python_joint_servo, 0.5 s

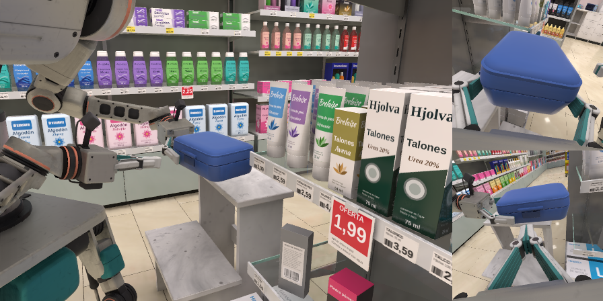R joints 64 9 -112 115 -26 -60 -87, 312 226 265, 38 90 -22, 92 -39 0, 0. L joints -24 6 41 118 135 -75 104, 353 401 239, 81 -52 -26, -54 -84 -2, 135. Torso joints 114. Camera 716 -381 494, -33 90 -27, 94 35 0
right.servo_j([1.109, 0.157, -1.963, 2.013, -0.449, -1.052, -1.513])
right.gripper.move(0.000)
left.servo_j([-0.426, 0.105, 0.716, 2.053, 2.353, -1.307, 1.818])
left.gripper.move(0.135)
torso.move(0.114)

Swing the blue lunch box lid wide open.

right.servo_j([1.075, 0.128, -1.951, 2.007, -0.395, -1.113, -1.541])
left.servo_j([-0.480, 0.090, 0.674, 2.107, 2.375, -1.261, 1.765])
left.gripper.move(0.125)
